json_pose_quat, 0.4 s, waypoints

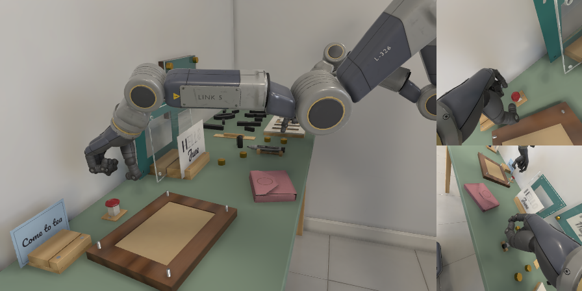R 374 -118 918, 6 6 -100, 70 71 9, 0, tips 33 78 95, 29 110 122, 6 40 64, -10 38 58, -22 38 55. L 687 327 909, 2 -1 -100, -100 5 -2, 26, tips 17 -18 106, 16 -75 108, 6 -43 74, -10 -40 66, -21 -39 60. Base. Camera 257 795 1201, 36 -86 -35, -93 -37 -4
{"right": {"position": [0.374, -0.118, 0.918], "rotation": [0.016, 0.380, 0.924, 0.041], "gripper": 0.000, "thumb": [0.033, 0.078, 0.095], "index": [0.029, 0.110, 0.122], "middle": [0.006, 0.040, 0.064], "ring": [-0.010, 0.038, 0.058], "little": [-0.022, 0.038, 0.055]}, "left": {"position": [0.687, 0.327, 0.909], "rotation": [0.004, -0.689, 0.725, -0.010], "gripper": 0.026, "thumb": [0.017, -0.018, 0.106], "index": [0.016, -0.075, 0.108], "middle": [0.006, -0.043, 0.074], "ring": [-0.010, -0.040, 0.066], "little": [-0.021, -0.039, 0.060]}, "base": [0.000, 0.000, 0.000]}

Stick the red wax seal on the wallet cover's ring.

{"right": {"position": [0.375, -0.118, 0.918], "rotation": [0.019, 0.383, 0.922, 0.042], "ring": [-0.010, 0.037, 0.059], "little": [-0.022, 0.038, 0.054]}, "left": {"position": [0.708, 0.339, 0.871], "rotation": [0.013, -0.718, 0.696, -0.012], "ring": [-0.010, -0.040, 0.067]}, "base": [0.000, -0.001, 0.000]}
